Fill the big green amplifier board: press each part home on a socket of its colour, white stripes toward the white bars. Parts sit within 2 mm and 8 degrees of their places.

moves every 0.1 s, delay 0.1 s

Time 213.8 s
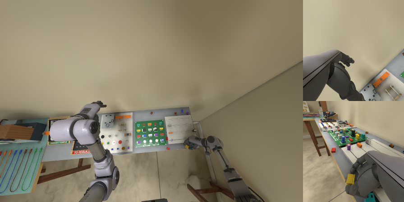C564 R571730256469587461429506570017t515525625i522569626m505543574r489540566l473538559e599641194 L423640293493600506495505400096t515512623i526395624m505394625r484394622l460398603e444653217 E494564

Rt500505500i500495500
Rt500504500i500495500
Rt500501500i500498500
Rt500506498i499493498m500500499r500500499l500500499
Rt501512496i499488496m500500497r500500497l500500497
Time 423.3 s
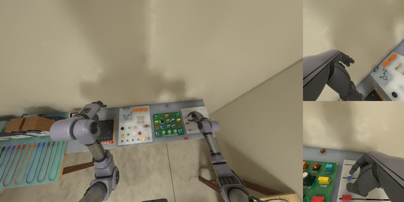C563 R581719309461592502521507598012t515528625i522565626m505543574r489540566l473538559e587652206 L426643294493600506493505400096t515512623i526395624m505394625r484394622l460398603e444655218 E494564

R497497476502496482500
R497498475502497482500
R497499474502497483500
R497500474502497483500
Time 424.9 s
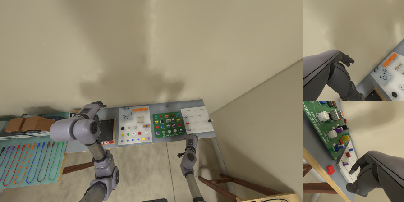C563 R580718265565575515494486599012t515528625i522565626m505543574r489540566l473538559e558645164 L426643294493600506493505400096t515512623i526395624m505394625r484394622l460398603e444655218 E494564

R499509493502497489500
R499506497501499494500
hold
hold
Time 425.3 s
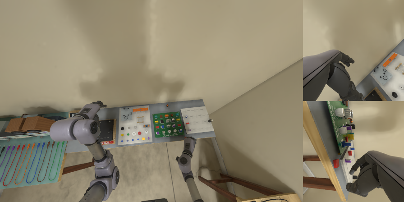C563 R580721262574564518489485598012t515528625i522565626m505543574r489540566l473538559e558646165 L426643294493600506493505400096t515512623i526395624m505394625r484394622l460398603e444655218 E494564

hold
B499499502
B496496509
B491492518
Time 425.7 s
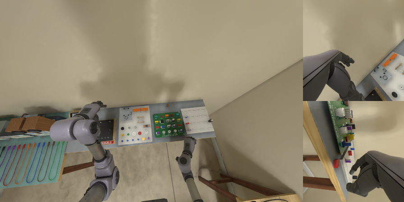C563 R580721263574564519488485598012t515528625i522565626m505543574r489540566l473538559e559646165 L425643293493600506494505400096t515512623i526395624m505394625r484394622l460398603e445655217 E494564

B485488527
B480484536
B476480545
B473477552
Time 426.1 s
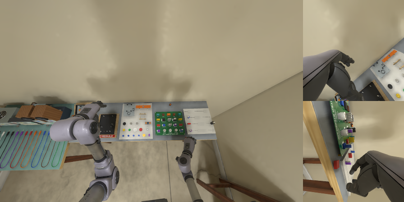C565 R582719265574564521485485598012t515528625i522565626m505543574r489540566l473538559e563644167 L427641291493600506497505400096t515512623i526395624m505394625r484394622l460398603e448653218 E494564

B470474558
B467471564
B464468570
B462467573
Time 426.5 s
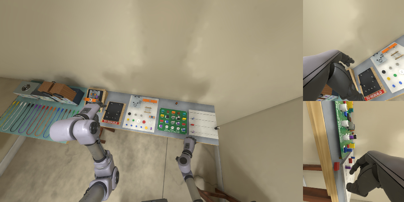C564 R578716267574564521485485598012t515528625i522565626m505543574r489540566l473538559e558641169 L423638293493600506497506400096t515512623i526395624m505394625r484394622l460398603e443650221 E494564

B461465577
B460464579
B459463579
B459464579
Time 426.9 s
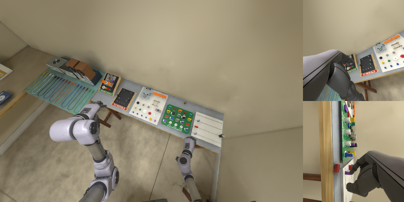C564 R580717264573564521484485598012t515528625i522565626m505543574r489540566l473538559e560642166 L425639288493600506498506400096t515512623i526395624m505394625r484394622l460398603e445651217 E494564

B460464579
B462466575
B464468571
B465469568
